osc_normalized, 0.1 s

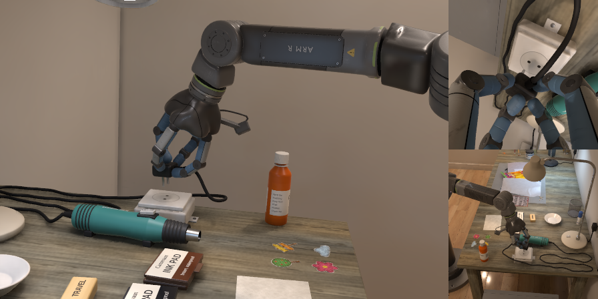R 695 -418 857, 40 -19 -90, 42 91 0, 31, tips 0 -26 146, 22 4 144, -2 22 144, -7 0 136. Camera 494 491 1116, 11 -97 -24, -99 -13 6

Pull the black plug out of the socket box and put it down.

[-0.019, 0.015, 0.000, 0.000, 0.008, 0.069, 0.78, 0.000, 0.000, 0.000, 0.000, 0.000, 0.000, 0.000, 0.000, 0.000, 0.000, 0.000, 0.000]
